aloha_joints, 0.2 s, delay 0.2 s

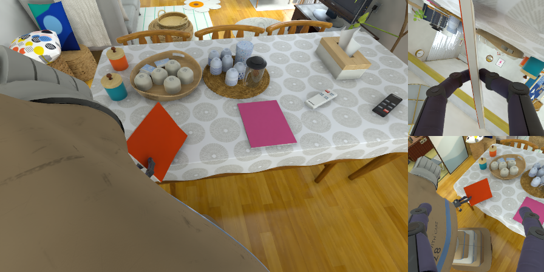R joints 130 28 -75 95 -48 50 -148, 287 15 1327, -15 80 -59, 97 1 -23, 126, tips 0 -74 146, 0 74 147. L joints -56 7 -29 98 71 35 -27, 116 373 812, 86 51 -8, -48 72 -50, 3, tips 0 10 145, 0 -10 146. Torso joints 490. Head 47 56. Camera 68 53 1348, 39 41 -82, 73 -68 0
[-0.977, 0.121, -0.499, 1.707, 1.236, 0.619, -0.477, 0.02, 0.000, 0.010, 0.145, 0.000, -0.010, 0.146, 2.270, 0.486, -1.309, 1.656, -0.834, 0.867, -2.581, 1.00, 0.000, -0.074, 0.146, 0.000, 0.074, 0.147, 0.490, 0.820, 0.969]

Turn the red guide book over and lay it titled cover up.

[-1.021, 0.112, -0.435, 1.655, 1.251, 0.680, -1.154, 0.00, 0.000, -0.016, 0.130, 0.000, 0.026, 0.122, 2.268, 0.486, -1.309, 1.659, -0.833, 0.865, -2.580, 1.00, 0.000, -0.074, 0.146, 0.000, 0.074, 0.147, 0.491, 0.820, 0.968]
